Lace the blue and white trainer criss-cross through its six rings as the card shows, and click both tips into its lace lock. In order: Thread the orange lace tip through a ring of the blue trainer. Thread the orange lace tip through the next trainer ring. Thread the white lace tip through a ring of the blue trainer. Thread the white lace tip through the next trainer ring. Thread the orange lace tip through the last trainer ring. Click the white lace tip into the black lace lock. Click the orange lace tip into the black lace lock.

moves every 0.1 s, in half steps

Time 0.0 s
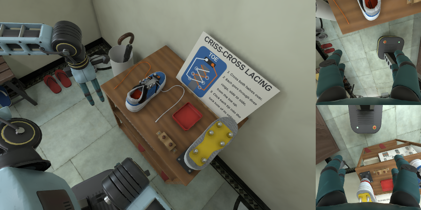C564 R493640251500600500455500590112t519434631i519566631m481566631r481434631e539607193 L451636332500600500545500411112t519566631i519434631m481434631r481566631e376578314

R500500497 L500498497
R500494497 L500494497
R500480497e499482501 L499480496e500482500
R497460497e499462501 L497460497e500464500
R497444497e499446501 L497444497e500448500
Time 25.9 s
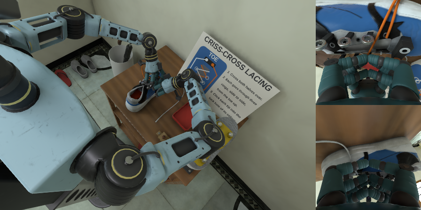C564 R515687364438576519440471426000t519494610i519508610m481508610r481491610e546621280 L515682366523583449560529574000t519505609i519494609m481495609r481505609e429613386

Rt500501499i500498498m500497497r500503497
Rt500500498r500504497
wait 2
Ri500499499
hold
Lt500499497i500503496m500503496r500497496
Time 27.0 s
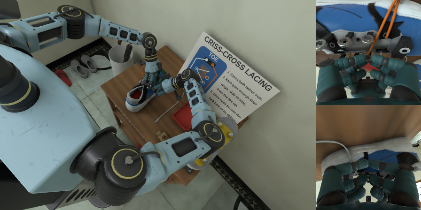C564 R515687364438576519440471426000t519494608i519507608m481508609r481491609e546621280 L515682366523583449560529574008t519513609i519488608m481488609r481512609e429613386

Lm500497500r500503500
hold
Lm500499500r500501500
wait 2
R506498492
R515498484 L497496500
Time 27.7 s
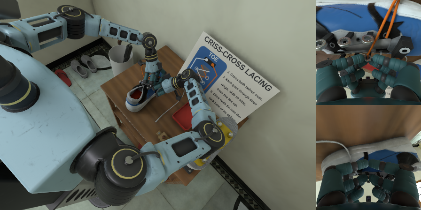C564 R515687363438576519440471426000t519494608i519507608m481508609r481491609e546621280 L515682366523583449560529574014t519515609i519485609m481485609r481515609e429613386

R528498475 L497486503
R536494468500498497500 L498472507
R547482466498494486500 L498458515
R553464466497488470500 L495448521
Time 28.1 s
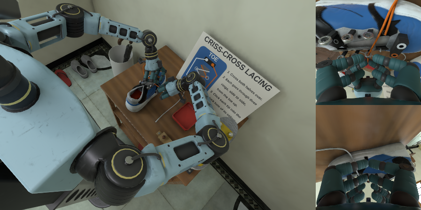C564 R521686359440578519440472425000t519494608i519507608m481508609r481491609e549619275 L515678367523583449560529574014t519515609i519485609m481485609r481515609e429611387

R560444468494484454500 L480444529
R564430470493480442500 L464446535
R565422471491478436500 L445454541
R567418473491476433500e518416500 L432464544
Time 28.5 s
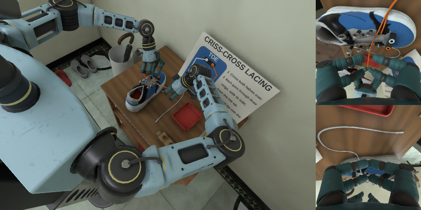C564 R533676353464593511442487420000t519494608i519507608m481508609r481491609e554608272 L511669373523583449560529575014t519515609i519485609m481485609r481515609e423607391

R570414470491480441500e514424495 L426468547
R573412465491484451500 L425472545
R579412456492490470500 L434474540
R583412452494494484500 L447480531
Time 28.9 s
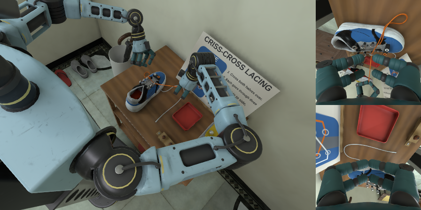C564 R544664348490599505448499415000t519494608i519507608m481508609r481491609e556597269 L500665380523583449560529575014t519515609i519485609m481485609r481515609e411604395

R586412450495498491500 L468486518
R588412448
R588412448496500496500
R588412448496500496500 L497500500
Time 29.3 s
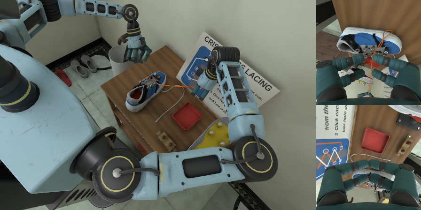C564 R561647339496600503449501414000t519494608i519507608m481508609r481491609e558591260 L495663383523583449560529574014t519515609i519485609m481485609r481515609e408603396

R586412450495500494500
R585412448495500494500
R585412448
R584414450496500496500
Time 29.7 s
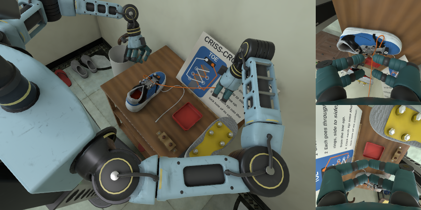C564 R576633330499600501449500414000t519494608i519507608m481508609r481491609e558586255 L495663383523583449560529574014t519515609i519485609m481485609r481515609e408603396

R575422455496500496500
R560436462
R535460477497500497500
R516480488
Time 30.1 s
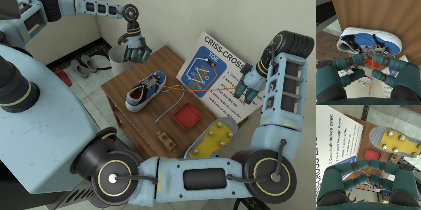C564 R586622324500600500449500414000t519494608i519507608m481508609r481491609e558583254 L495663383523583449560529574014t519515609i519485609m481485609r481515609e408603396

hold
hold
R497498500
hold
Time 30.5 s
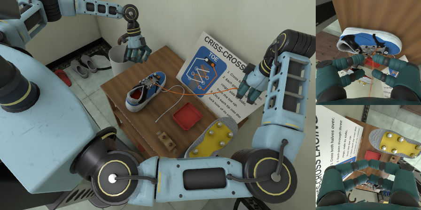C564 R588621323501600499449500414000t519494608i519507608m481508609r481491609e558583254 L495663383523583449560529574014t519515609i519485609m481485609r481515609e408603396

hold
hold
hold
hold
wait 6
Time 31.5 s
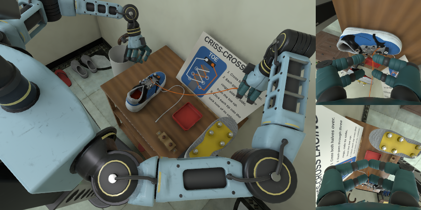C564 R588621323501600499449500414000t519494608i519507608m481508609r481491609e558583255 L495663383523583449560529574014t519515609i519485609m481485609r481515609e408603396

R481520512503516500500
R463546528504532502500
R441578545507552502500e502522509
R426596558508564503500e502524517
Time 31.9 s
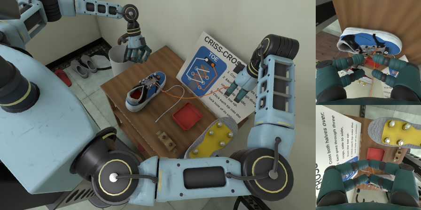C564 R582630328501600501433501426000t519494608i519507608m481508609r481491609e558585255 L495663383523583449560529574014t519515609i519485609m481485609r481515609e408603396

R417608563508572503500
R411610566510576505500
R410612567510576505500
R411612569511576503500
